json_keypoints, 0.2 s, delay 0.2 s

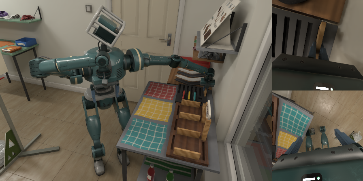R 403 -105 1101, 0 0 -100, 0 -100 0, 110. L 186 831 804, -24 23 -94, 65 76 2, 11. Base. Camera 1184 -295 1629, -77 36 -52, 41 91 2
{"right": {"points": [402.8, -105.3, 1221.2, 402.8, -40.3, 1101.2, 402.8, -170.3, 1101.1]}, "left": {"points": [214.6, 804.0, 916.8, 195.9, 843.3, 803.9, 175.5, 819.6, 803.4]}, "base": [0.0, 0.0, 0.000]}

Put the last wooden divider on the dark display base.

{"left": {"points": [214.6, 804.0, 932.2, 192.3, 839.1, 819.2, 179.1, 823.8, 818.9]}}
